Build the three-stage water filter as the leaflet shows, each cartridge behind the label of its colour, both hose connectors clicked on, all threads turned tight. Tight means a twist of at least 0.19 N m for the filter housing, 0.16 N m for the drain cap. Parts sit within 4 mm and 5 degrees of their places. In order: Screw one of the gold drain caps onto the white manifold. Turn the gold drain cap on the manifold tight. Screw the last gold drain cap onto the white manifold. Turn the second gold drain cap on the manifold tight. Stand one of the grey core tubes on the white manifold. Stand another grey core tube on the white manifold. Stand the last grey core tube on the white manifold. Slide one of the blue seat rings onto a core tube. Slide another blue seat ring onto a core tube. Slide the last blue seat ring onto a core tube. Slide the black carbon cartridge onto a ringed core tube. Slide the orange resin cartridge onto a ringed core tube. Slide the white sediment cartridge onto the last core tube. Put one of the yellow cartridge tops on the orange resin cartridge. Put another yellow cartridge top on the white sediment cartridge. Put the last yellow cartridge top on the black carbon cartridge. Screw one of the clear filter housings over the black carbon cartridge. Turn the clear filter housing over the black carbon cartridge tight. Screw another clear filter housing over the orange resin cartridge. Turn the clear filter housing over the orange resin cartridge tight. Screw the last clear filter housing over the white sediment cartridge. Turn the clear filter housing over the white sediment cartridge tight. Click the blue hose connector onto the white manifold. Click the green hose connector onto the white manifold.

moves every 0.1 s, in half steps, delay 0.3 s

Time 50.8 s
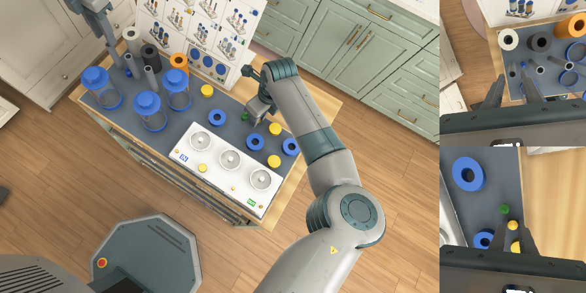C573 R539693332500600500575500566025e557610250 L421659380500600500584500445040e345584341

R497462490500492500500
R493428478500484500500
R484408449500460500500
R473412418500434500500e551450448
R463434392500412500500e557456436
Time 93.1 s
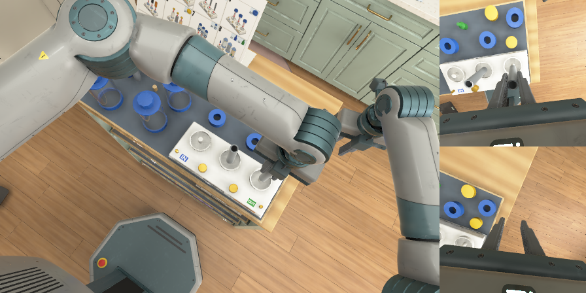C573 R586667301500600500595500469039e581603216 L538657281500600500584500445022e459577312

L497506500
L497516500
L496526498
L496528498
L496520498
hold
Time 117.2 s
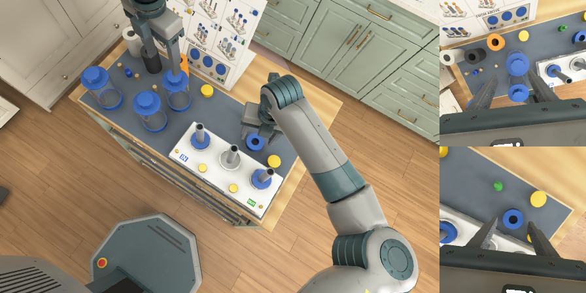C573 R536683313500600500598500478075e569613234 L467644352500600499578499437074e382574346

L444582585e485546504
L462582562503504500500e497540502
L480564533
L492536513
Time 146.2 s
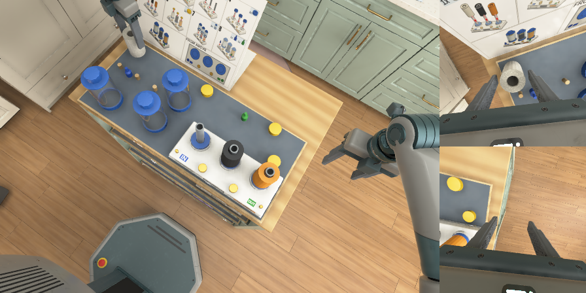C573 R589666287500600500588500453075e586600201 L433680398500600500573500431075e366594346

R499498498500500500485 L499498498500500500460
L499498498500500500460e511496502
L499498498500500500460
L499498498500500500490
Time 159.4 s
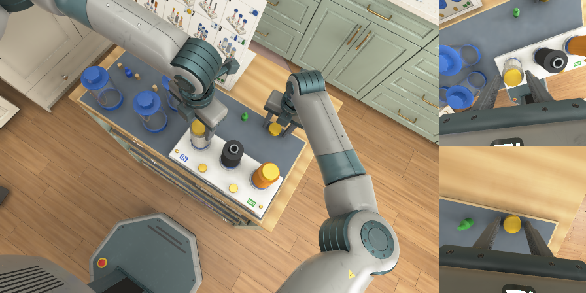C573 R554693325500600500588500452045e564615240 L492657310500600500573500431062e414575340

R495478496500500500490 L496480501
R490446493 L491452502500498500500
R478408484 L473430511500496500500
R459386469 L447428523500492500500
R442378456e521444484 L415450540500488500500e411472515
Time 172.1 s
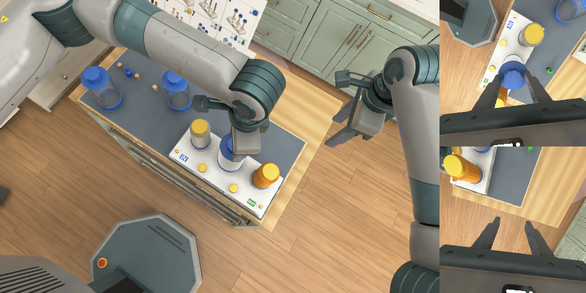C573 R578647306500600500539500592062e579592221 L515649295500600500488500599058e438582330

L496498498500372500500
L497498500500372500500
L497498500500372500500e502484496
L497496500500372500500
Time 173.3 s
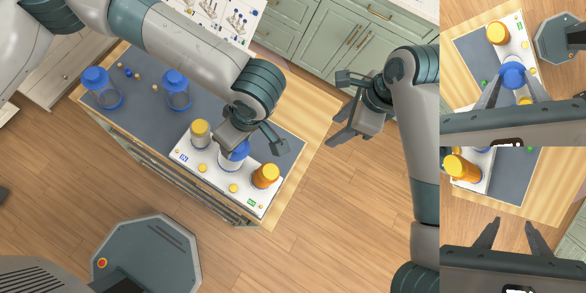C573 R578647306500600500539500592062e579592221 L516649296500600500436500423058e437573329

L496496498500372500500e502480493
L497496500500372500500
L497498500500372500500
L496498498499372498500e503476490
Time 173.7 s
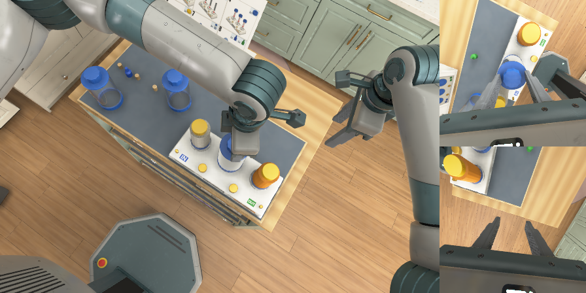C573 R578647306500600500539500592062e579593221 L515649295500600500509500400058e438570328

L497498500499372498500
L497496500500374500500
L496498498500372500500
L496496498500372500500e505472486
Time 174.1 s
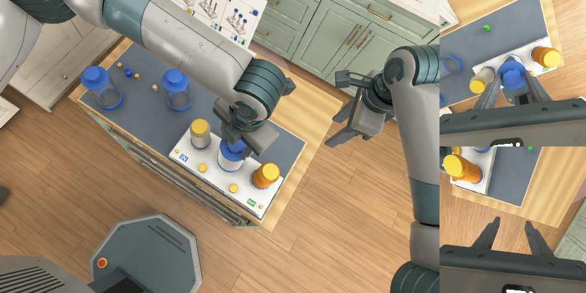C573 R578647306500600500539500592062e579592221 L515649296500600500576500435058e438565327

L496498498500372500500
L497496500500374500500
L497498500500396500500e505478486
L497498500500438497500
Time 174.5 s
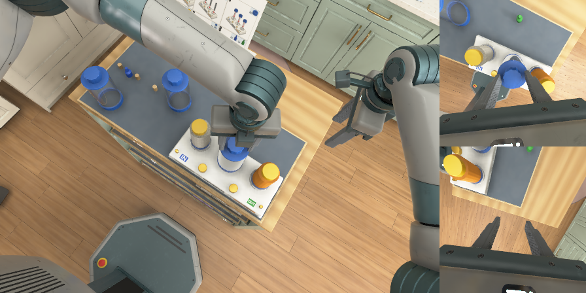C573 R578647306500600500539500592062e579592221 L515649295500600500600500508058e438560324

hold
L496498498500494500500
hold
L497498500500500500500
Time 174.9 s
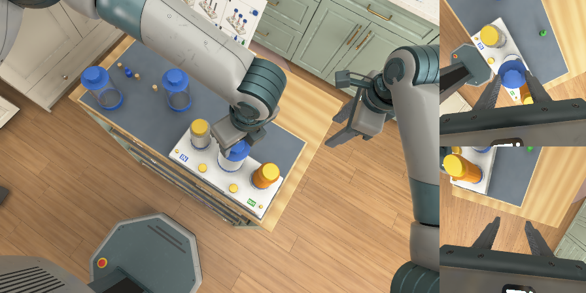C573 R578647306500600500539500592062e579592221 L516649295500600500581500559058e439555322

L497498500500500500460
L497498500500500500460
L494498499500500500460
L494498499500500500490
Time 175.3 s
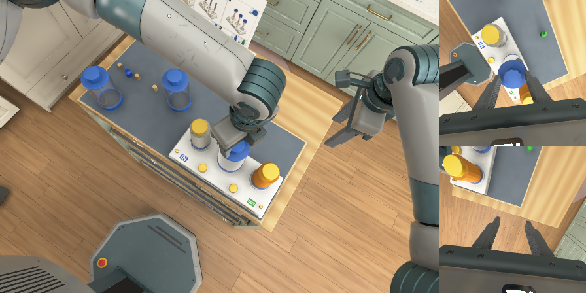C573 R578647306500600500539500592062e578592221 L516649295500600500580500560056e439555322

L496498498500524500490
L496498498500566500490
L496498498500604500500e499534516
L497498500500622500500
L497498500500626500500
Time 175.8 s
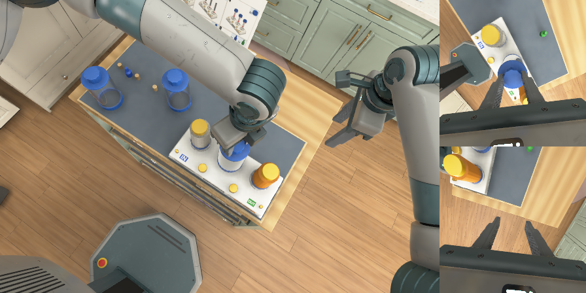C573 R578647306500600500539500592062e579592221 L516649295500600500581500558042e439555322

L497498500500626500500e498534514
L497498500500628500500
L497498500500628500500
L497498500500628500500e503536510
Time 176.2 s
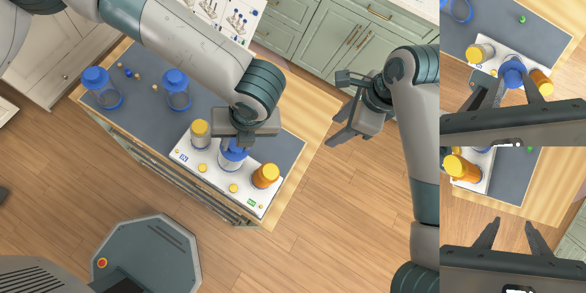C573 R578647306500600500539500592062e579592221 L515649295500600500600500494042e438560325

L499498498500628500500
L499498498500628500500e505530506
L499498498500628500500
L499498498500626500500e505524504
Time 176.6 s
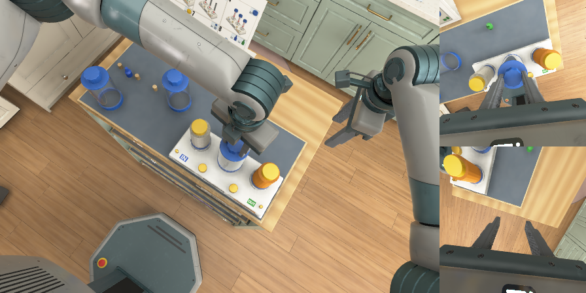C573 R578647306500600500539500592062e579592221 L515649295500600500567500426042e437566327

L500498497500626500500
L500498497500628500500
L500498497500628500500e507526502
L499498496500628500500
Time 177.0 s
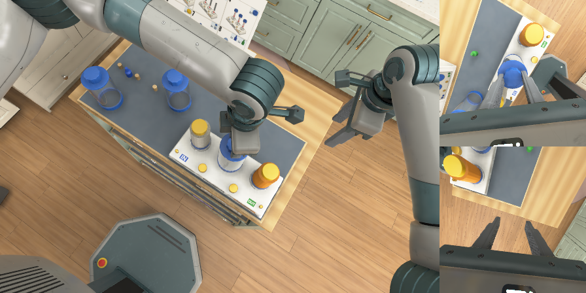C573 R578647306500600500539500592062e579592221 L515649296500600500496500400042e437570328

L499498496500628500500e506518501
L499498496500628500500
L498498494500628500500
L498498494500628500500e506522501
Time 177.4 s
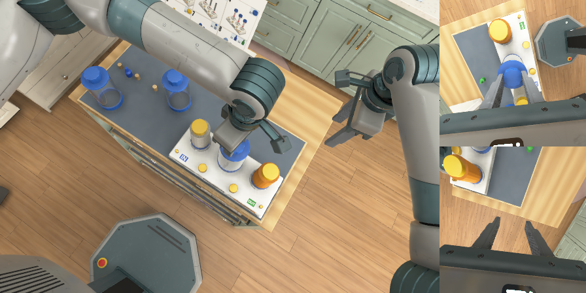C573 R578647306500600500539500592062e579592221 L515649296500600500427500432042e437574329

L498498494500628500500
L498498494500628500500e501516502
L496498495500628500500
L496498495498628501500
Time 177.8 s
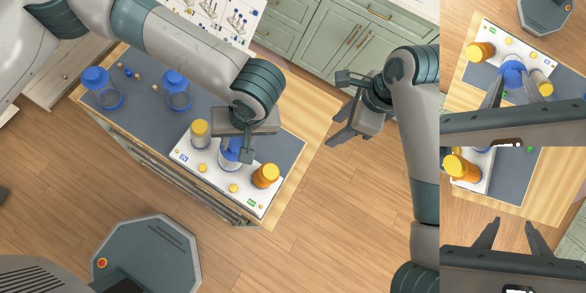C573 R578647306500600500539500592062e579592221 L515649296500600501400500503042e438577330

L495498494498628501500e503516500
L495498494498628501500e504512499
L496498495500628500500e504512499
L495498496500604500500
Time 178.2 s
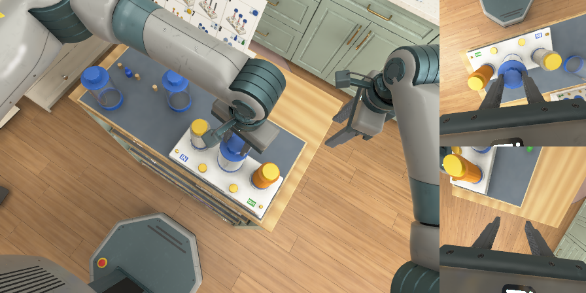C573 R578647306500600500539500592062e579592221 L516649296501600501431500572042e438580330

L495498496500564500500
hold
hold
hold
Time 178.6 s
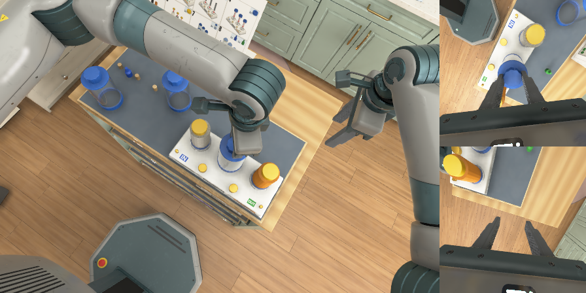C573 R578647306500600500539500592062e579592221 L516649296501600500498500600042e438582330

hold
L495498496501500502516
hold
hold
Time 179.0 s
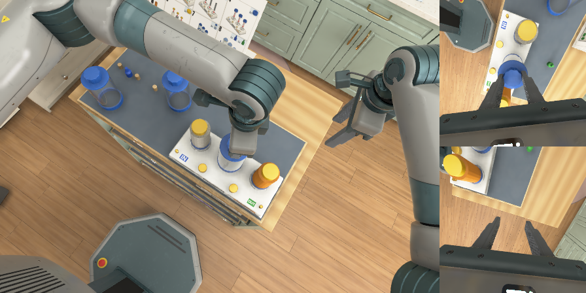C573 R578647306500600500539500592062e579592221 L516649296501600500510500599042e437582331

hold
L497498500499476498500
L497498500499434498500
L497498500499396498500e502494499
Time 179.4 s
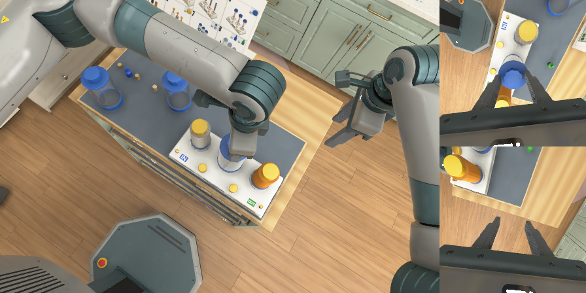C573 R578647306500600500539500592062e579592221 L515649295500600501510499599058e438582330

L496498498500378500500
L497498500500372500500
L497498500500372500500e500486497
L497498500500372500500
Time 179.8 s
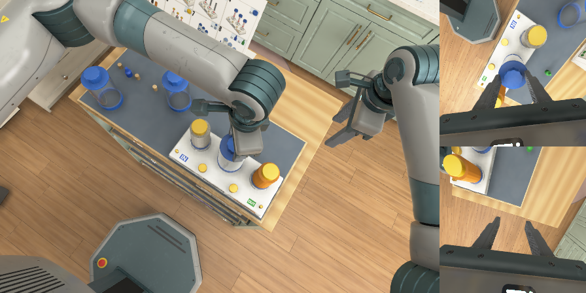C573 R578647306500600500539500592062e578592221 L515649295500600500479500598058e438582330

L497498500500372500500
L496498498500372500500
L497498500500372500500e500486497
L496498498500372500500
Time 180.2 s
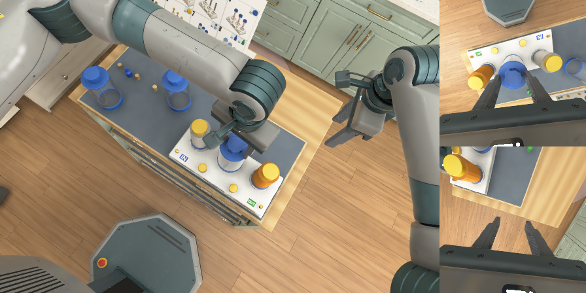C573 R578647306500600500539500592062e579592221 L516650296500600500416500555058e438579330

L497498500500372500500
L496498498500372500500e502488496
L496498501500372500500
L496496501500372500500e501480494
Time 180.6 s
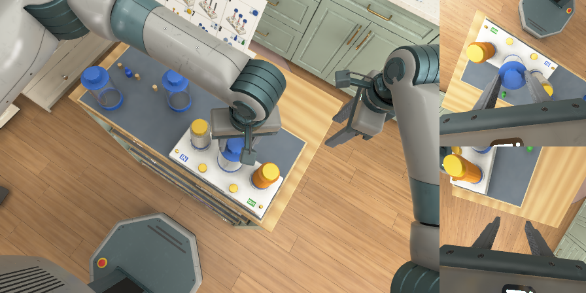C573 R578647306500600500539500592062e579592221 L516650296500600500402500480058e438576330

L496496498500372500500
L496498498500372500500
L497498500500372500500e502480493
L497498500500372500500
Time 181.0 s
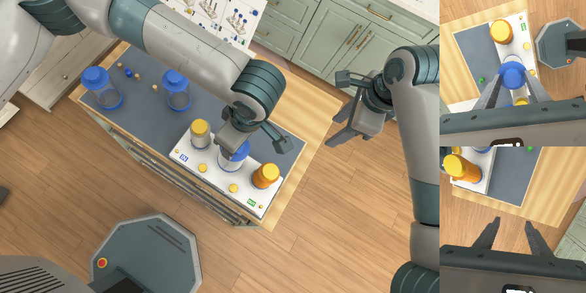C573 R578647306500600500539500592062e579592221 L515650296500600500445500417058e438573329

L497498500500372500500
L496498498500372500500
L496498498499372498500e504480492
L496498498499372498500
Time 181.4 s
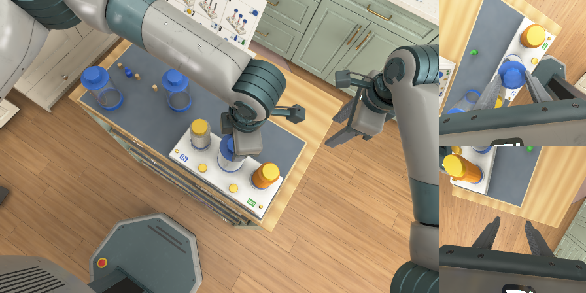C573 R578647306500600500539500592062e579592221 L515650296500600500519500402058e438569328

L497496500502372499500
L497498500500372500500e508476487
L497498500500372500500
L497498500499372498500
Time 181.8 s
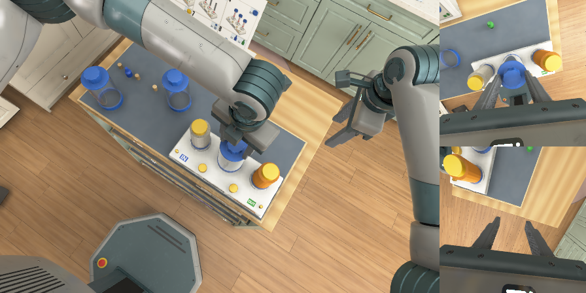C573 R578647306500600500539500592062e579592221 L515649296500600500583500444058e438565326

L496498498499372498500e503470485
L497496500500394500500
L497498500500436500500
hold
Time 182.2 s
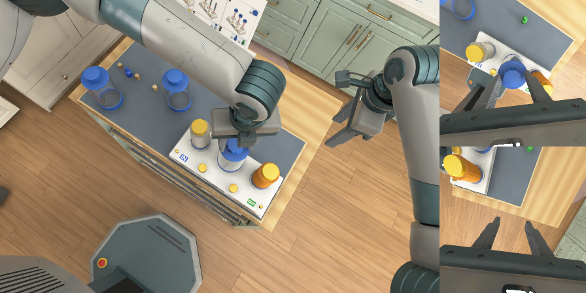C573 R578647306500600500539500592062e579592221 L515650295500600500598500519058e438560324

hold
hold
hold
hold
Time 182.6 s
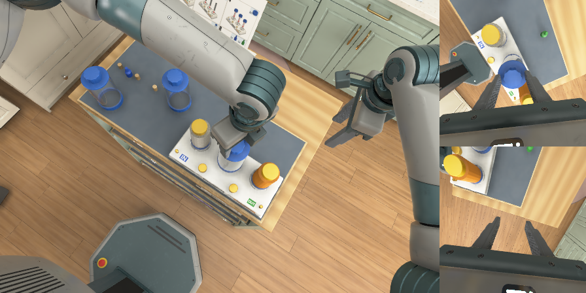C573 R578647306500600500539500592062e579592221 L515650295500600500579500562058e439556322

L496496498
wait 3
L496498501500500500460
L496498501500500500460
L497498500500500500460
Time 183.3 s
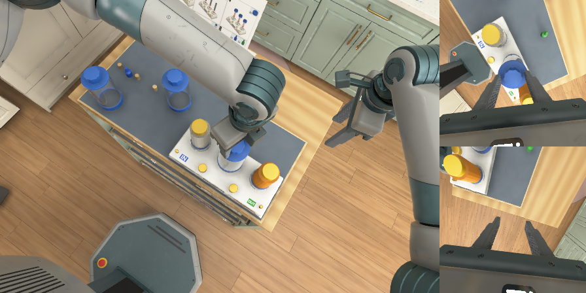C573 R578647306500600500539500592062e579592221 L515649295500600500579500561058e439556322

L496498498500500500490
L496498498500506500490
L496498498500542500490
L496498498500584500500
L496498498500616500500e499536516
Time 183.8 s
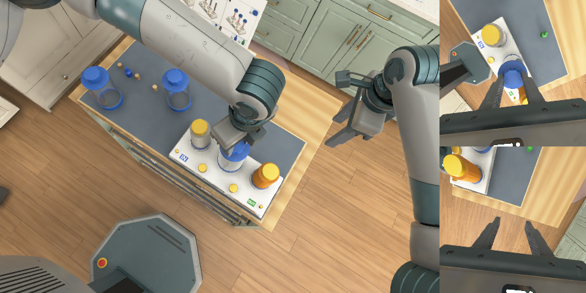C573 R578647306500600500539500592062e579592221 L515649296500600500579500561042e438555322

L496498498500626500500
L496498498500628500500
L496498498500628500500e500534513
L496498498500628500500
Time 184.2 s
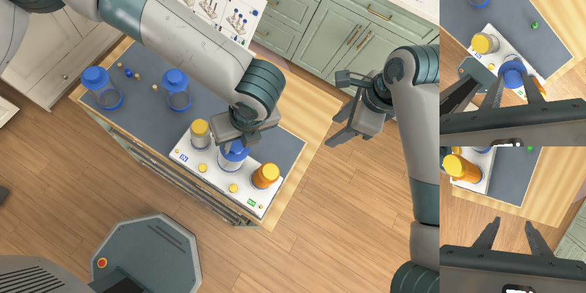C573 R578647306500600500539500592062e579592221 L515649296500600500597500525042e438559324

L496498498500628500500
L496498498500628500500e502532509
L496498498500628500500
L496498498500628500500
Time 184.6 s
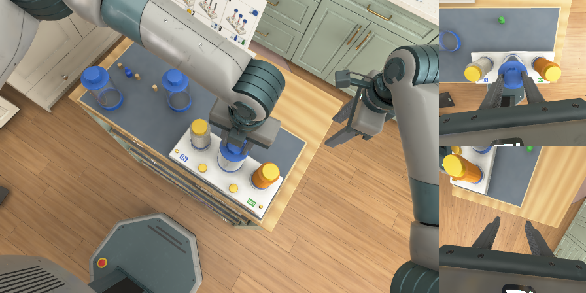C573 R578647306500600500539500592062e579592221 L515649296500600500587500450042e438564326

L496498498500628500500e505530506
L496498498500628500500
L496498498500628500500e507524502
L498498497500628500500
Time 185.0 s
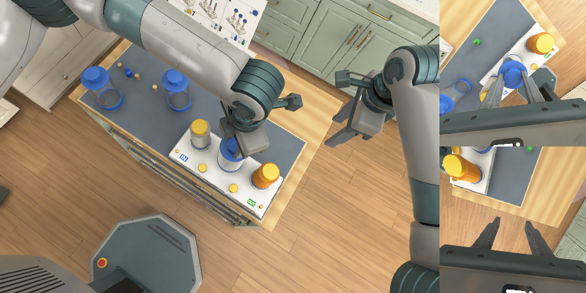C573 R578647306500600500539500592062e579593221 L515650296500600500526500404042e437569328

L498498497500628500500e504520502
L498498497500628500500
L498500497500628500500
L498500497500628500500e506522501
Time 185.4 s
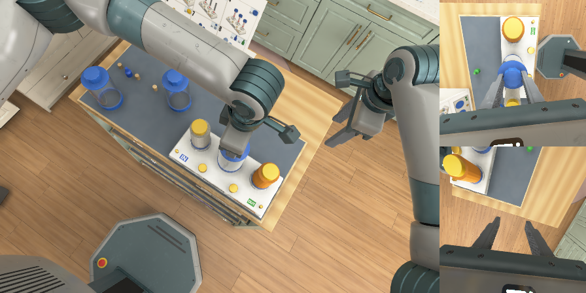C573 R578647306500600500539500592062e579592221 L515650296500600500451500413042e437573329

L496500498500630500500
L496500498500630500500
L495500496500628500500e501516502
L495500496500628500500
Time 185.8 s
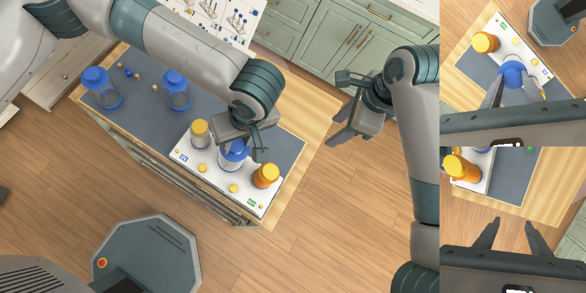C573 R578647306500600500539500592062e579592221 L515650296500600500404500473042e437577330

L495500496500628500500
L495500496500628500500
L495500496500628500500e501516502
L495500496500630500500
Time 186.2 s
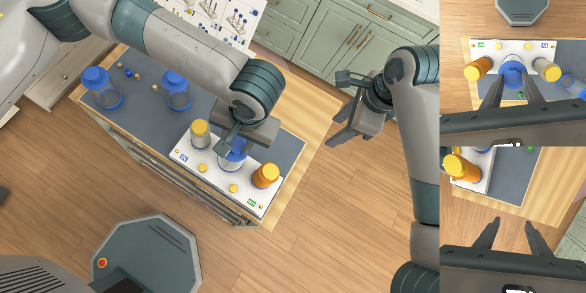C573 R578647306500600500539500592062e579593221 L515650296500600500413500549042e437579330

L495500496500624500500
L496500498499590498500
hold
L499500498
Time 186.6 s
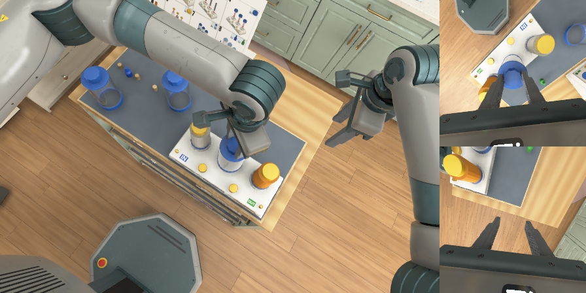C573 R578647306500600500539500592062e579592221 L515650296500600501471499596042e438581330

hold
hold
L498500497500508500520
hold
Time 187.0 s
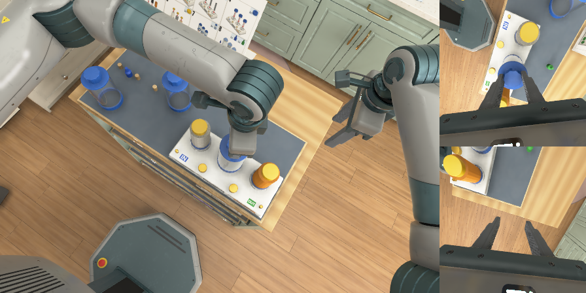C573 R578647306500600500539500592062e579592221 L515650296501600500506500600042e437583331

hold
hold
L496492501
L490466503500496500500
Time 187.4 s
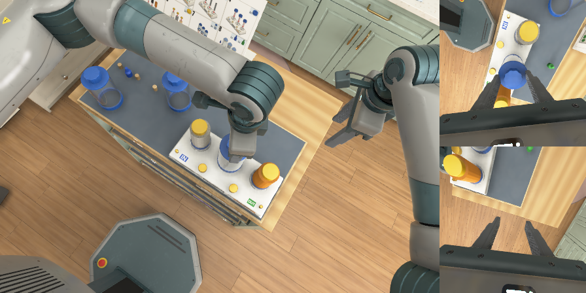C573 R578647306500600500539500592062e578592221 L515650295501600500509500600062e438583331

R491496502 L479438509500486500500e485462504
R460498513500490500500 L450426523500460500500e458450517
R423500528500478500500 L420432541500436500500e424452533
R385500544500466500500 L394454553498416501500e400466543
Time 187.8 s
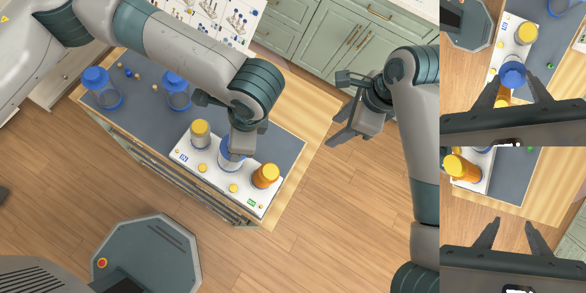C573 R578647306500600500539500592062e579592221 L515647296500600500508500600062e437582331

R364502553500460500500 L382472560497406500500
R354502559500456500500 L379488562498400501500
R354504556500454500500e446504581 L379498562498398501500
R355502557500454500500e437498588 L380506561500400503500
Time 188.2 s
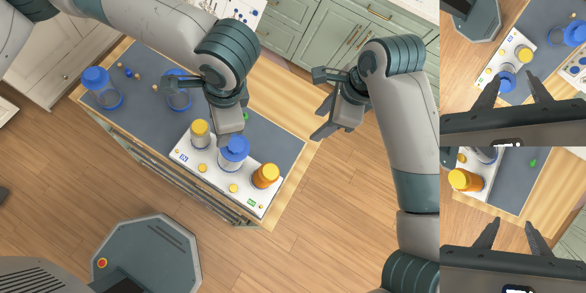C573 R565647311500600500526500596062e576593226 L502637303501600500470500595062e426574336

R356502555500456500500e431496588 L380508561501400502500
R354502556500456500500 L379512559501400502500
R354502556501456502500 L379516559500400500500e370504511
R354502556501454502500 L380518561498400501500e371508505
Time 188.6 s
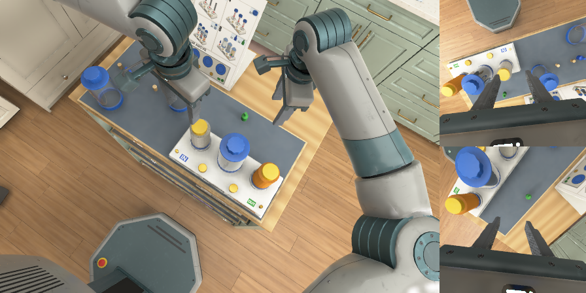C573 R540648322501600500499500600062e567593240 L481637314501600500420501561062e403572343

R354502556501456502500 L382520560498400501500e373510498
R356504555500456500500 L382522560500400503500e374516493
R358504555500456500500 L384522558500400503500e379520486
R360502554500456500500 L384524558500400503500e380524481
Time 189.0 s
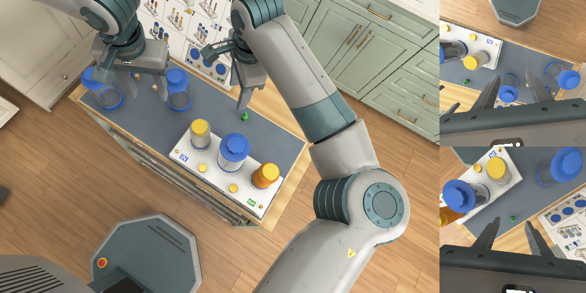C573 R514649332500600500472500596062e554592255 L460640325501600500400501504062e380572345

R363502551501458502500 L385524557501402502500e385522474
R381502545503462500500 L385526557501402502500
R405502534503470500500 L390526554501406502500
R445500520503482500500 L405524547500418500500
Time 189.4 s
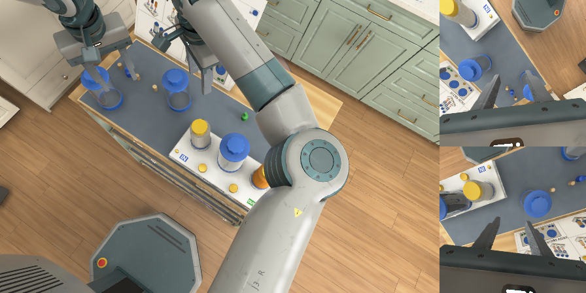C573 R489650342501600499447501585062e535592269 L439644336501600499416500445062e357575343

L425520537501434502500
L456512521501460502500
L480504507
R502498496
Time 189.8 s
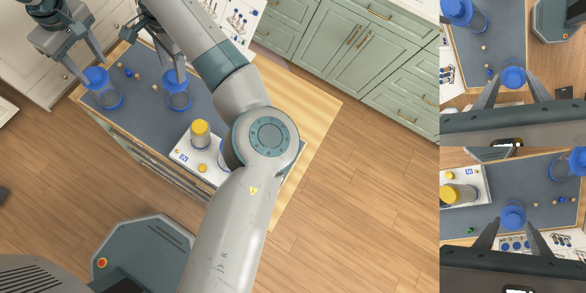C573 R473650348501600499434501575062e518592276 L420649346501600500457500410062e337580337

hold
L499498498500500500500
hold
hold
